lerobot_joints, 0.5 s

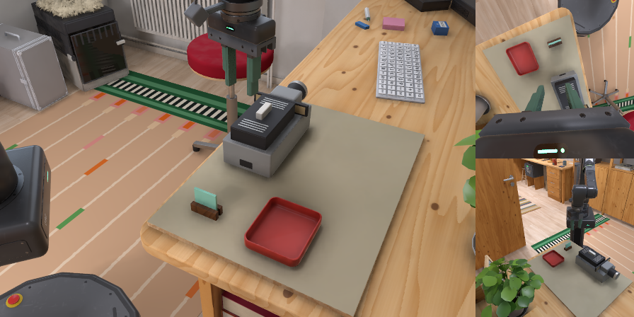R joints 1 31 79 -1 70 -30, 567 -80 268, 0 -1 -100, -48 88 -1, 42. Torso joints 456. Base. Camera 366 -717 642, 22 74 -63, 95 -30 -2
{"j1.pos": 0.9, "j2.pos": 31.3, "j3.pos": 78.6, "j4.pos": -0.7, "j5.pos": 69.8, "j6.pos": -29.5, "grip.pos": 38, "t1.pos": 456.2, "forward.pos": 0.0, "left.pos": 0.0, "turn_left.pos": 0.0}

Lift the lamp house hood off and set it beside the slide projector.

{"j1.pos": -7.6, "j2.pos": 39.7, "j3.pos": 67.9, "j4.pos": -0.3, "j5.pos": 72.0, "j6.pos": -33.3, "grip.pos": 38, "t1.pos": 456.1, "forward.pos": 0.0, "left.pos": -0.1, "turn_left.pos": 0.0}
